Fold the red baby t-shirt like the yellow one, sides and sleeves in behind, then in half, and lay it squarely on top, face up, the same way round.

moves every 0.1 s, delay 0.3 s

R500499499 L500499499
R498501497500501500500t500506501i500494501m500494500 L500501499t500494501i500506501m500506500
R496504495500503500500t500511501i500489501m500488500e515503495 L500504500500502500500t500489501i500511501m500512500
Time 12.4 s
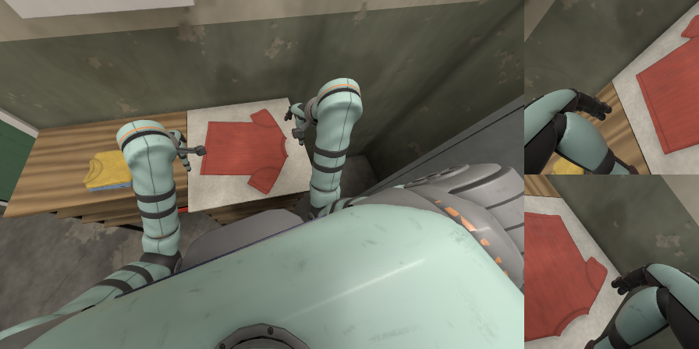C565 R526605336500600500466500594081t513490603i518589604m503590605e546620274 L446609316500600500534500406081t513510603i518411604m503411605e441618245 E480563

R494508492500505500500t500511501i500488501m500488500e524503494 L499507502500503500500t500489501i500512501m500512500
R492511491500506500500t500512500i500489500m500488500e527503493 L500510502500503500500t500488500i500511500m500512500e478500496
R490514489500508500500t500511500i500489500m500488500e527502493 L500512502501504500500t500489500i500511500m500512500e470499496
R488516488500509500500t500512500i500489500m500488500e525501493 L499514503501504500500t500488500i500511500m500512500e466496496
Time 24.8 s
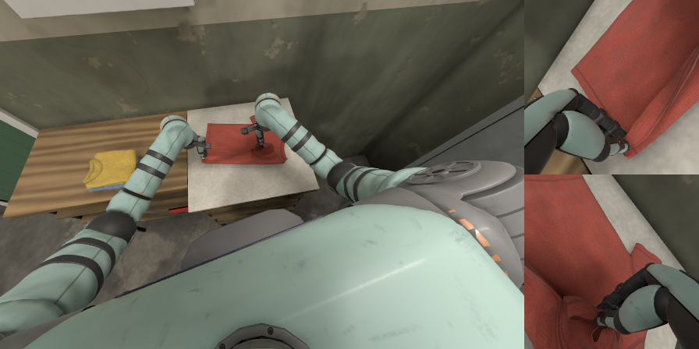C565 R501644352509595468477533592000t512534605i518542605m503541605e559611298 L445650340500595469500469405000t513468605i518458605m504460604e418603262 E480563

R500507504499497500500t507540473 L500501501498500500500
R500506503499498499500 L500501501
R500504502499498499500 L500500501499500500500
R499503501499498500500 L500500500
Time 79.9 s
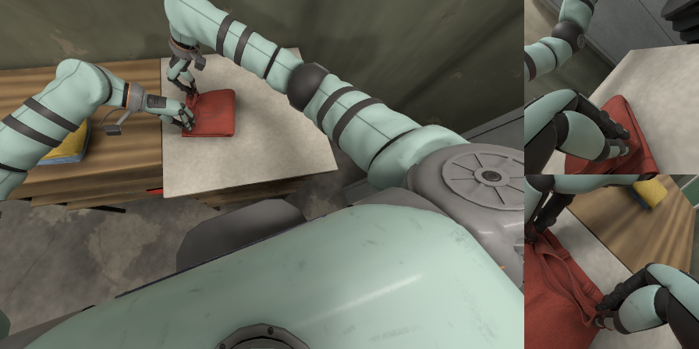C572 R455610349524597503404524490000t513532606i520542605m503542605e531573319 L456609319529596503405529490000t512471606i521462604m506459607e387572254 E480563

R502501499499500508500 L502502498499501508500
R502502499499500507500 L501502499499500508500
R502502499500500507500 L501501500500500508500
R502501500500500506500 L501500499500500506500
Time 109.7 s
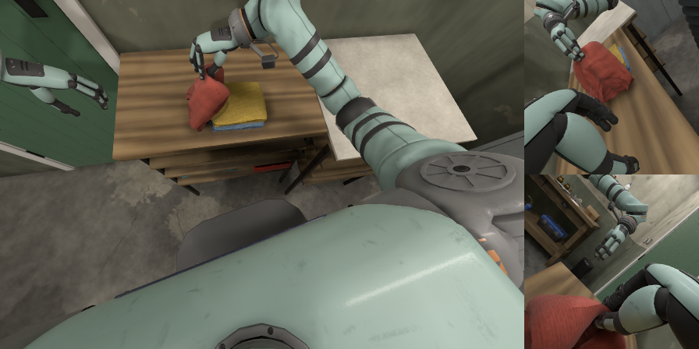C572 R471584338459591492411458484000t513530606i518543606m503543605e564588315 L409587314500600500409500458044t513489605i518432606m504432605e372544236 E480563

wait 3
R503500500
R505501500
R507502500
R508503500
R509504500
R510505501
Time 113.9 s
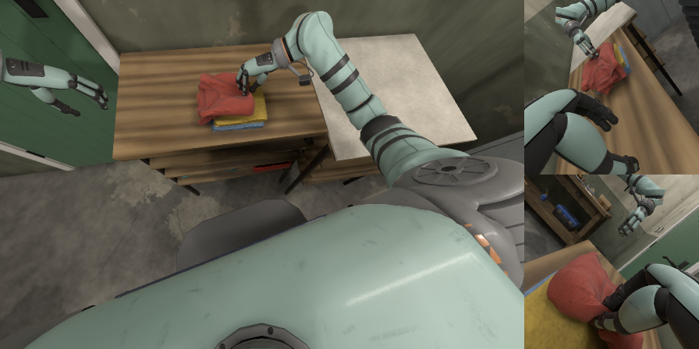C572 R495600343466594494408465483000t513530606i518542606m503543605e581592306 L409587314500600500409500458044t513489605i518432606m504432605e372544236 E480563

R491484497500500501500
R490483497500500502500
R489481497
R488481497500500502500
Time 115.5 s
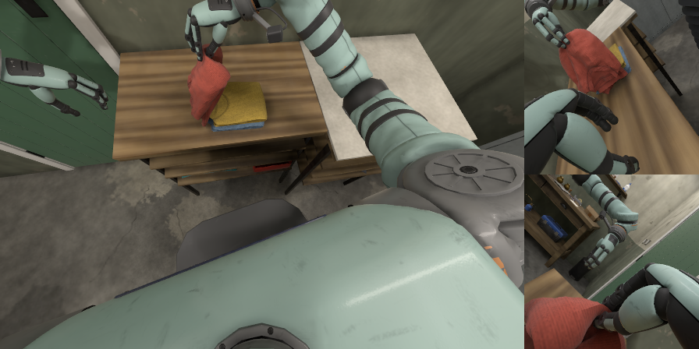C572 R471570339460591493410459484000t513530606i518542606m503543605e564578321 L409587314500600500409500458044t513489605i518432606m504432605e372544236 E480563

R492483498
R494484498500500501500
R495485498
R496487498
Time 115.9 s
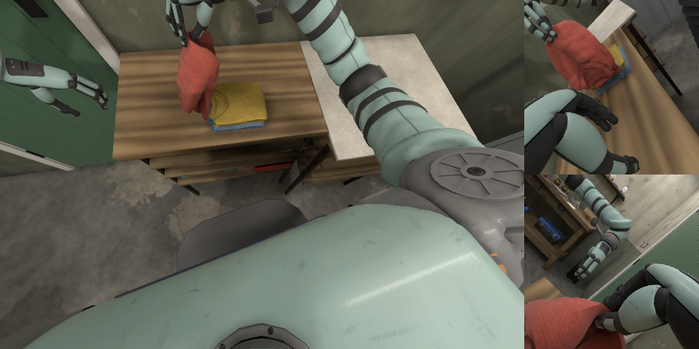C572 R467562338459591492410459484000t513530606i518543606m503543605e560573324 L409587314500600500409500458044t513489605i518432606m504432605e372544236 E480563

R497489498
R497491498
R499494499
hold
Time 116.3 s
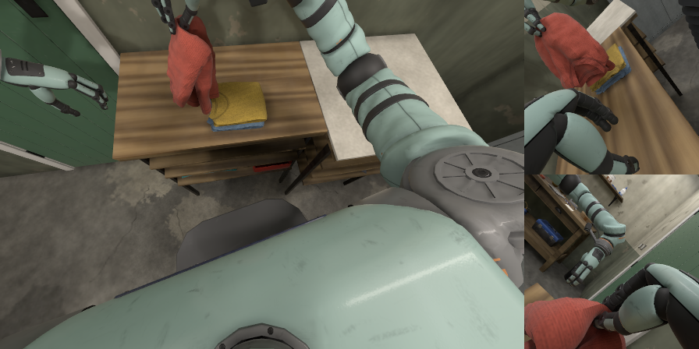C572 R464557337459591492411458484000t513530606i518543606m503543605e558569325 L409587314500600500409500458044t513489605i518432606m504432605e372544236 E480563

hold
R501498499
hold
hold
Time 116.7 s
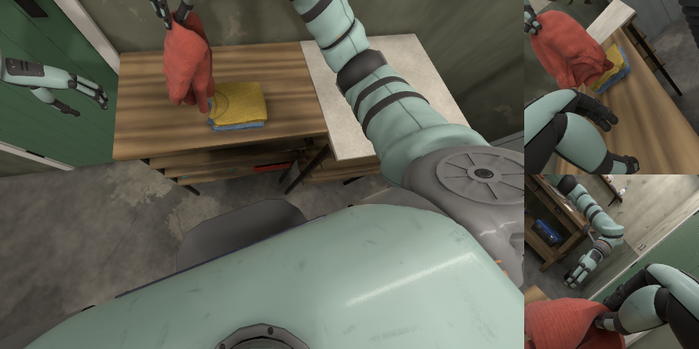C572 R464556337459591492411458484000t513530606i518543606m503543605e557568326 L409587314500600500409500458044t513489605i518432606m504432605e372544236 E480563

hold
hold
hold
hold
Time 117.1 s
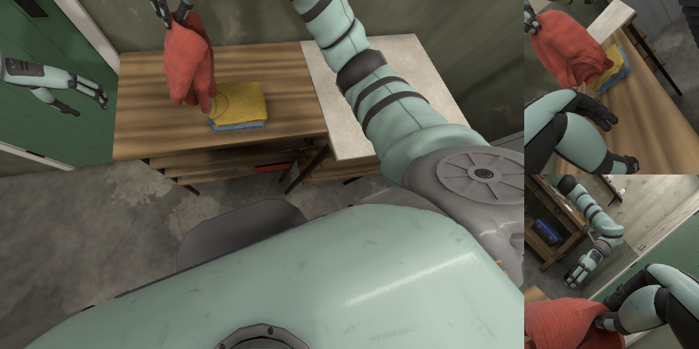C572 R464556337459591492411458484000t513530606i518543606m503543605e557568326 L409587314500600500409500458044t513489605i518432606m504432605e372544236 E480563

hold
hold
hold
hold
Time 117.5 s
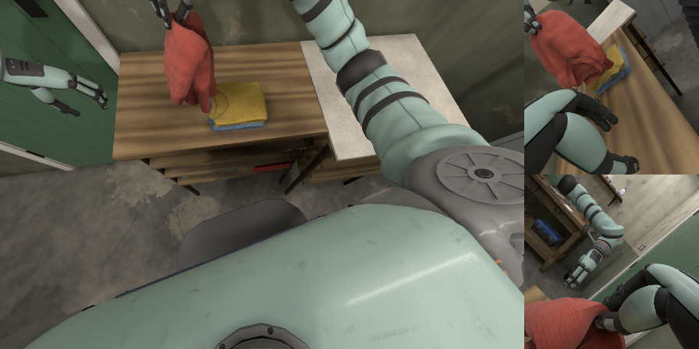C572 R464556337459591492411458484000t513530606i518543606m503543605e557568326 L409587314500600500409500458044t513489605i518432606m504432605e372544236 E480563

hold
hold
hold
hold
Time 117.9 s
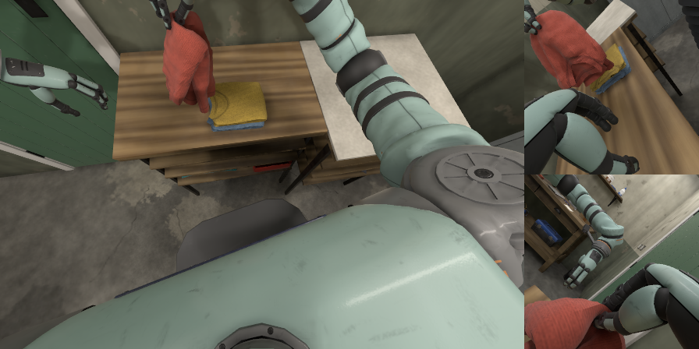C572 R464556337459591492411458484000t513530606i518543606m503543605e557568326 L409587314500600500409500458044t513489605i518432606m504432605e372544236 E480563

R502498499500500498500
R503498499501500496500
R503498500501500495500
R502498499501500494500
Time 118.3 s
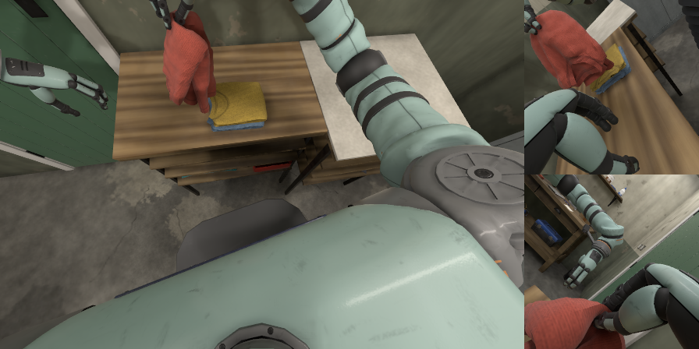C572 R464556337460591492410459484000t513530606i518543606m503543605e557567326 L409587314500600500409500458044t513489605i518432606m504432605e372544236 E480563

R502498499502500493500
R503498500502500492500
R504498500502500491500
R504497499502500490500
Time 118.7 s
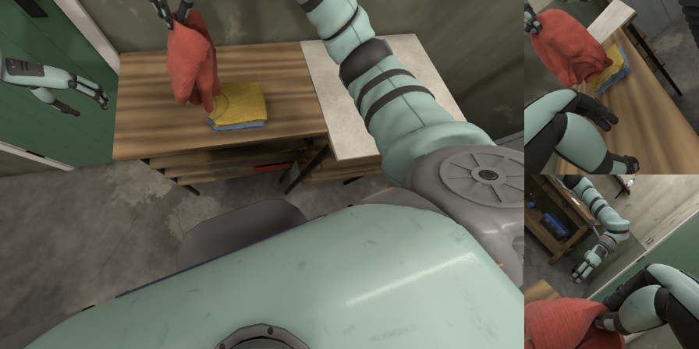C572 R465556337469595494407468483000t513530606i518542606m503543605e556563327 L409587314500600500409500458044t513489605i518432606m504432605e372544236 E480563

R503497499502500489500
R503498499502500488500e490483503
R504498500503500488500
R504498500503500487500
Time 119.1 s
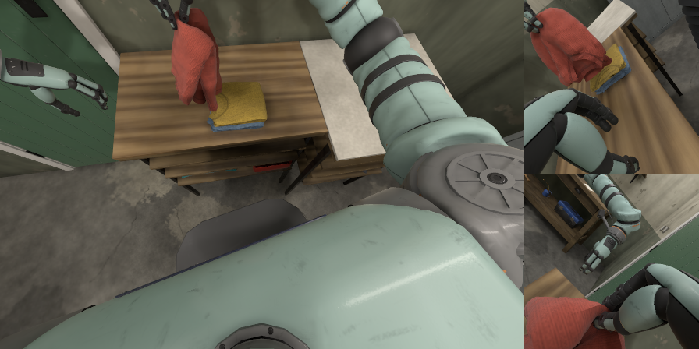C572 R466555337484599497403483482000t513530606i518542606m503543605e555554329 L409587314500600500409500458044t513489605i518432606m504432605e372544236 E480563

R504498500503500487500
R504498499502500487500
R504498499502500486500
R504498499503500486500
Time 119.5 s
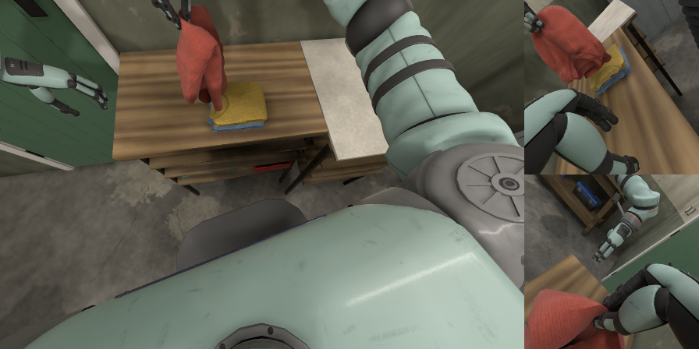C572 R468555338503600501402504482000t513530606i518542606m504543605e551546330 L409587314500600500409500458044t513489605i518432606m504432605e372544235 E480563

R504499499503500486500
R504499500503500486500
R504498500503500486500
R505498499503500487500
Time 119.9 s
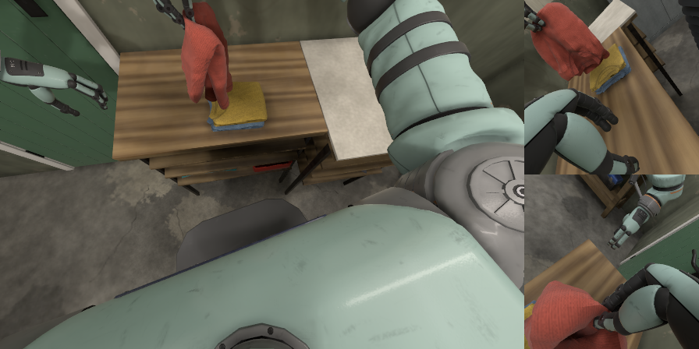C572 R470555338525597504405525483000t513530606i518542606m504543605e546536330 L409587314500600500409500458044t513489605i518432606m504432605e372544236 E480563

R505498499503500487500
R504499500503500487500
R504499500502500488500
R504499499502500489500
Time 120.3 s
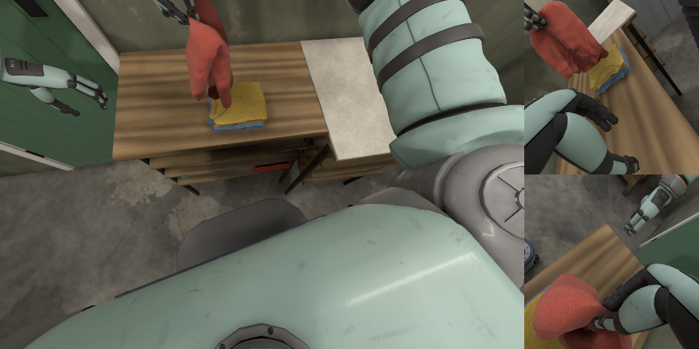C572 R472555339545589508412546484000t513530606i518542605m504543605e541528328 L409587314500600500409500458044t513489605i518432606m504432605e372544236 E480563

R504499499502500489500
R504499500502500489500
R504500499502500491500
R503499499502499492500
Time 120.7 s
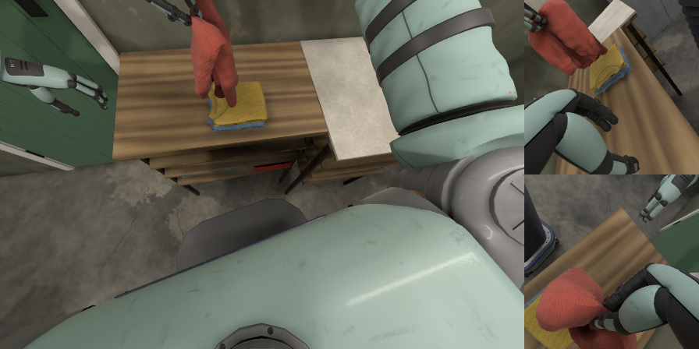C572 R474555339560579511422561486000t513530606i518542605m504542605e535523325 L409587314500600500409500458044t513489605i518432606m504432605e372544236 E480563

R503499500502499492500
R503499499502500493500
R503498499501500495500
R503499499501500496500
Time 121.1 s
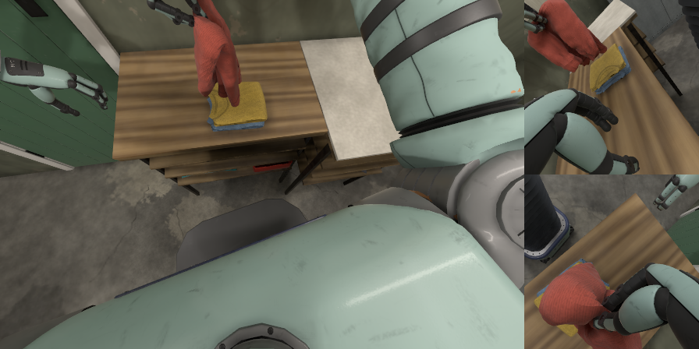C572 R475555339571570513432572487000t513530606i518542605m504542605e530519323 L409587314500600500409500458044t513489605i518432606m504432605e372544236 E480563

R503499499501500497500
hold
hold
hold
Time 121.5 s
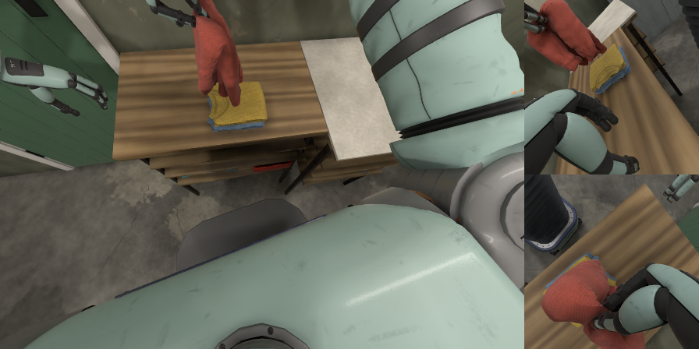C572 R476555339575565514437576488000t513530606i518542605m504542605e528518322 L409587314500600500409500458044t513489605i518432606m504432605e372544236 E480563

hold
hold
hold
hold
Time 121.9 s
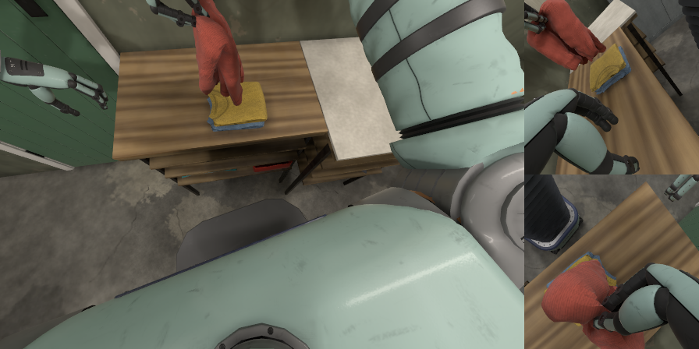C572 R476555339575564514437577488000t513530606i518542605m504542605e528518322 L409587314500600500409500458044t513489605i518432606m504432605e372544236 E480563

hold
hold
hold
hold
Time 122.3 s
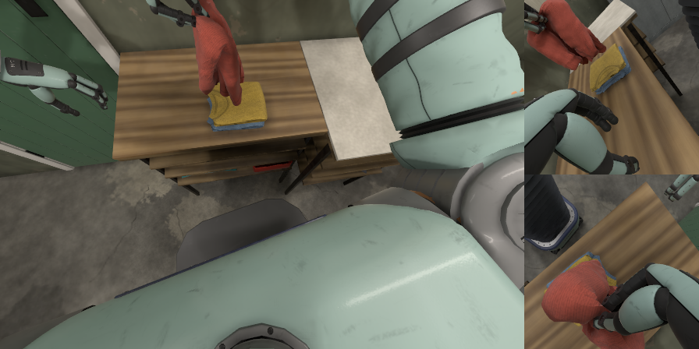C572 R476555339575564514437576488000t513530606i518542605m504542605e528518322 L409587314500600500409500458044t513489605i518432606m504432605e372544236 E480563

hold
hold
hold
hold
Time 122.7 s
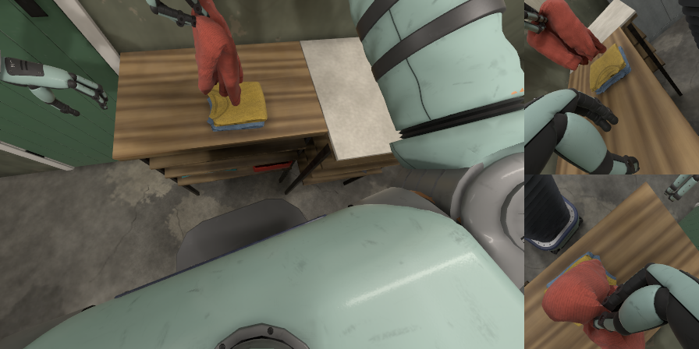C572 R476555339575564514437576488000t513530606i518542605m504542605e528518322 L409587314500600500409500458044t513489605i518432606m504432605e372544236 E480563

hold
hold
hold
hold
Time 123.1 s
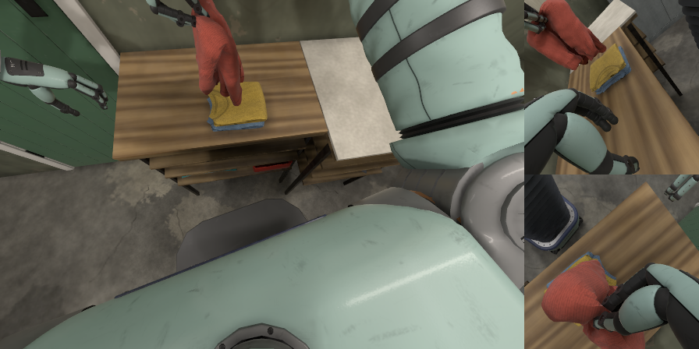C572 R476555339575564514437576488000t513530606i518542605m504542605e528518322 L409587314500600500409500458044t513489605i518432606m504432605e372544236 E480563

hold
hold
hold
hold
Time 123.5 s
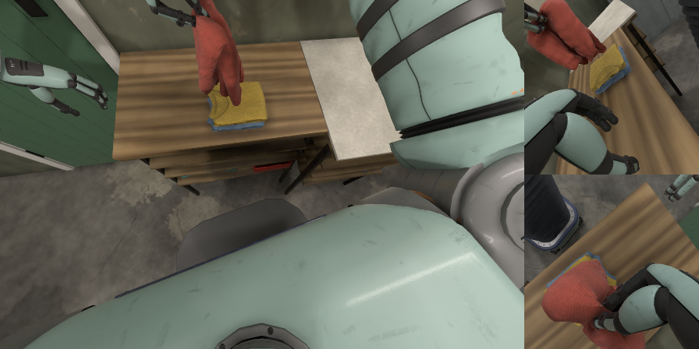C572 R476555339575564514437576488000t513530606i518542605m504542605e528518322 L409587314500600500409500458044t513489605i518432606m504432605e372544236 E480563

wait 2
B500498500
B499492500
B498482500
L505497500 B497472500
B496463499
B495455499
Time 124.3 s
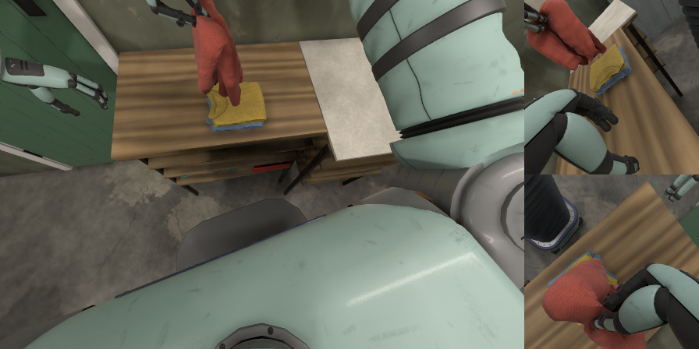C572 R477555339576564514437577488000t513530606i518542605m504542605e530518322 L410587314501600500409501458044t513489605i518432606m504432605e374544236 E480563

B494448499
B493442499
B493438499
B493436499
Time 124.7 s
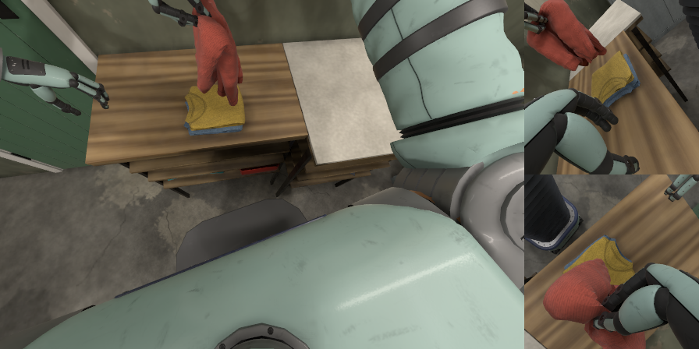C572 R477555339575564514437576488000t513530606i518542605m504542605e529518322 L410587314500600500409500458044t513489605i518432606m504432605e373544236 E480563

B493435499
B492434499
B493436499
B493440499
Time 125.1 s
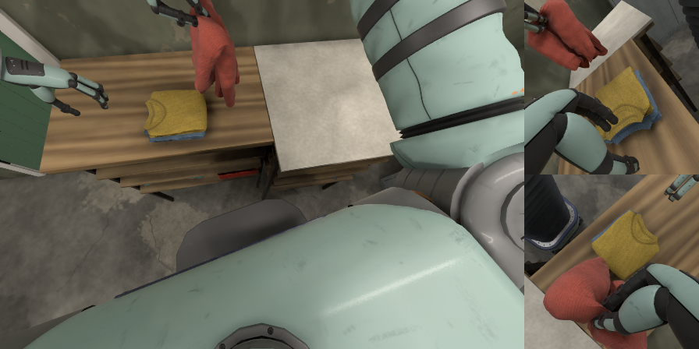C572 R476555339575564514437576488000t513530606i518542605m504542605e528518322 L409587314500600500409500458044t513489605i518432606m504432605e372544236 E480563

B494445499
R499499499 B495451500
B496459500
B496468499
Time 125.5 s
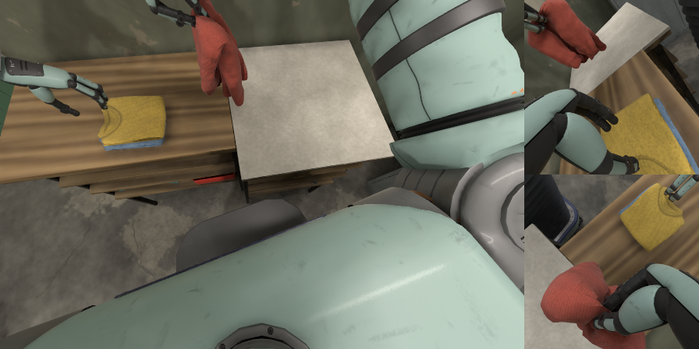C572 R476555339575565514436576488000t513530606i518542605m504542605e527518322 L409587314500600499409500458044t513489605i518432606m504432605e371544235 E480563

B497476499
B498486500
hold
hold
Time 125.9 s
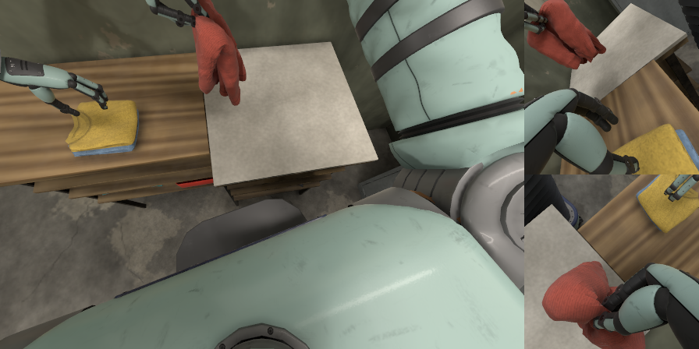C572 R476555339575565514436576488000t513530606i518542605m504542605e526518321 L409587314500600499409500458044t513489605i518432606m504432605e371544235 E480563

hold
hold
hold
hold
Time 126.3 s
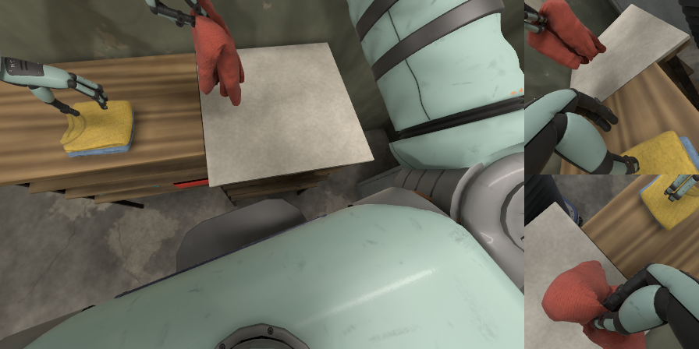C572 R476555339575564514437577488000t513530606i518542605m504542605e528518322 L409587314501600500409500458044t513489605i518432606m504432605e373544236 E480563

hold
hold
hold
hold
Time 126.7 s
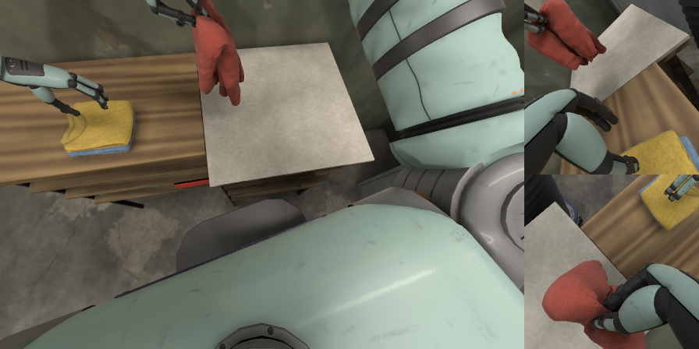C572 R476555339575565514437576488000t513530606i518542605m504542605e527518322 L409587314500600500409500458044t513489605i518432606m504432605e372544236 E480563

hold
hold
hold
hold
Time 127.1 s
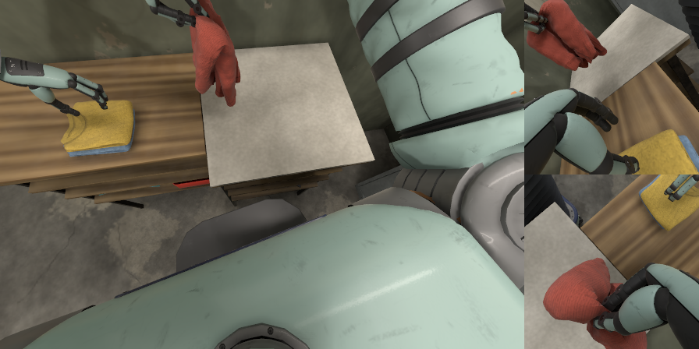C572 R476555339575564514437577488000t513530606i518542605m504542605e528518322 L409587314500600500409500458044t513489605i518432606m504432605e372544236 E480563

hold
hold
hold
hold
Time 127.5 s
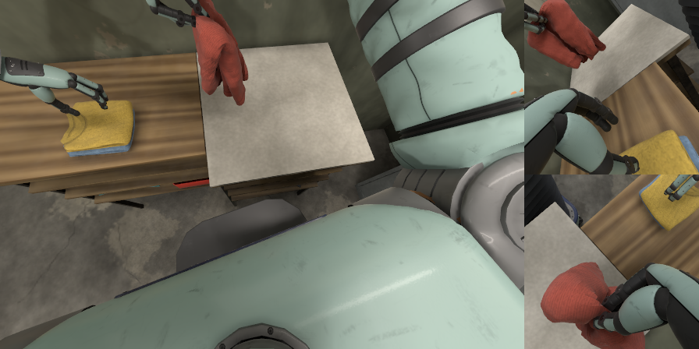C572 R476555339575564514437576488000t513530606i518542605m504542605e528518322 L409587314500600500409500458044t513489605i518432606m504432605e372544236 E480563

R502501499500500501500
R502503499500500503500
R502504499499500504500
R503506499499500504500
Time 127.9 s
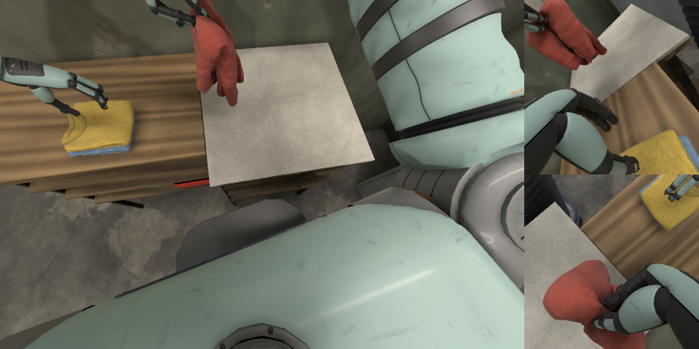C572 R476556339575565514436576488000t513530606i518542605m504542605e528518322 L409587314500600500409500458044t513489605i518432606m504432605e372544236 E480563

R503506499499500504500
R503506499499500505500
R503507498499500505500
R503509498499500505500
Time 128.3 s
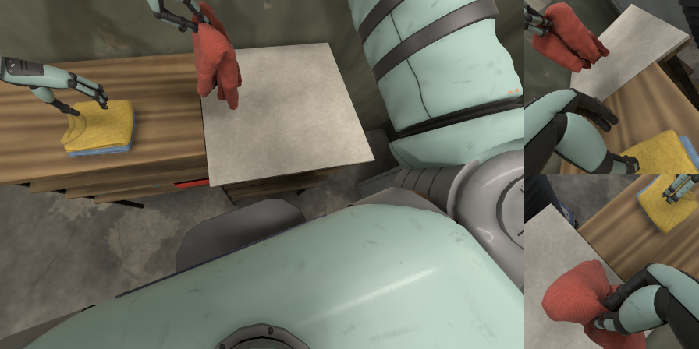C572 R476559339571569513432572487000t513530606i518542605m504542605e531521324 L409587314500600500409500458044t513489605i518432606m504432605e372544236 E480563

R504509499499500506500
R504509499499500507500
R504509499498500507500
R505510500498500507500
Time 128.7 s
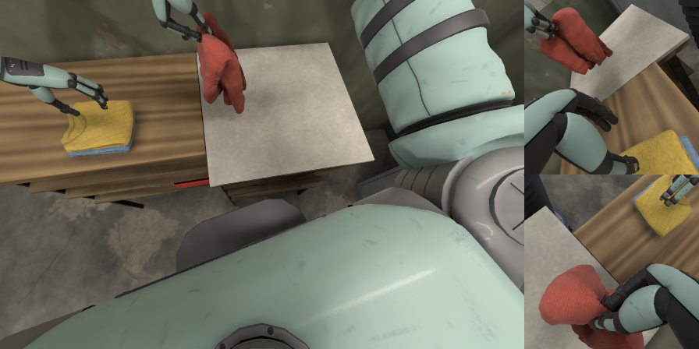C572 R477563339565575512426566486000t513530606i518542605m504542605e536526327 L409587314500600500409500458044t513489605i518432606m504432605e372544236 E480563

R506510500499500507500
R506510499499500508500
R505510499498499508500
R506511499498500507500
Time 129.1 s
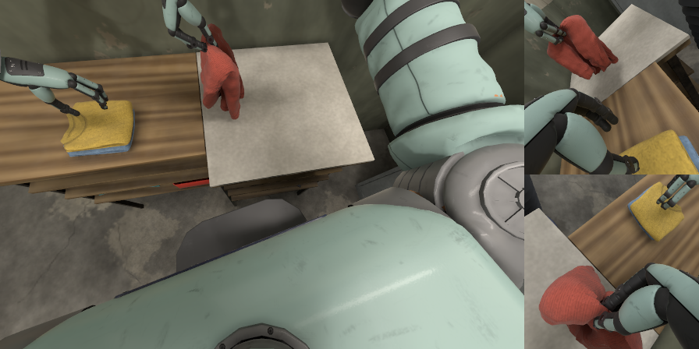C572 R478569339556582511419557485000t513530606i518542605m504542605e542533329 L409587314500600500409500458044t513489605i518432606m504432605e372544236 E480563

R508511499499500507500
R509510501499500506500
R511511501499500506500e515521500
R513511501499500506500
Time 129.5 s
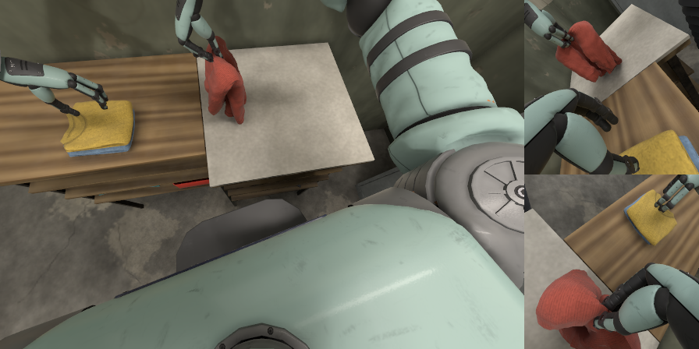C572 R480574339546588509413547483000t513530606i518542605m504543605e550541330 L409587314500600500409500458044t513489605i518432606m504432605e372544236 E480563

R513511502498500506500
R514511502498500506500
R514511502499500506500
R514511502499500506500
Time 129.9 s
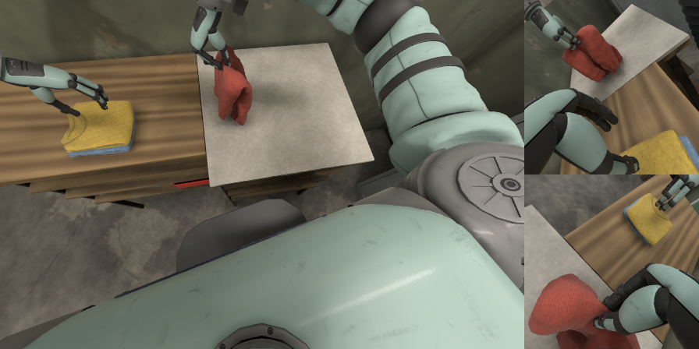C572 R484580340538592507409539482000t513530606i518542606m504543605e557549330 L409587314500600500409500458044t513489605i518432606m504432605e372544236 E480563

R513511502499500506500
R513511502499500505500
R513511501499500505500
R514511501499500505500
